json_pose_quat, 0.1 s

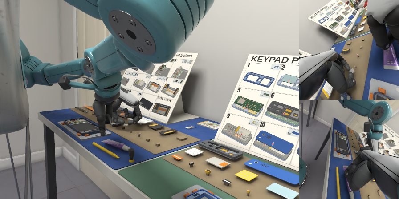R 313 -128 41, 0 0 -100, 57 82 0, 0, tips 22 44 80, 18 48 125, 6 44 74. L 436 -50 18, 1 -1 -100, -77 64 -2, 2, tips 18 -34 106, 19 -58 107, 7 -43 68. Base. Camera 24 -680 252, 61 77 -19, 78 -62 4
{"right": {"position": [0.313, -0.128, 0.041], "rotation": [0.001, 0.300, 0.954, -0.001], "gripper": 0.000, "thumb": [0.022, 0.044, 0.080], "index": [0.018, 0.048, 0.125], "middle": [0.006, 0.044, 0.074]}, "left": {"position": [0.436, -0.050, 0.018], "rotation": [0.004, -0.426, 0.905, -0.007], "gripper": 0.002, "thumb": [0.018, -0.034, 0.106], "index": [0.019, -0.058, 0.107], "middle": [0.007, -0.043, 0.068]}, "base": [0.000, 0.000, 0.000]}

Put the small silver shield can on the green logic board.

{"right": {"thumb": [0.022, 0.044, 0.081], "index": [0.017, 0.049, 0.125]}, "left": {"position": [0.425, -0.032, 0.039], "rotation": [0.004, -0.378, 0.926, -0.007], "gripper": 0.000, "index": [0.019, -0.057, 0.107], "middle": [0.007, -0.043, 0.069]}}
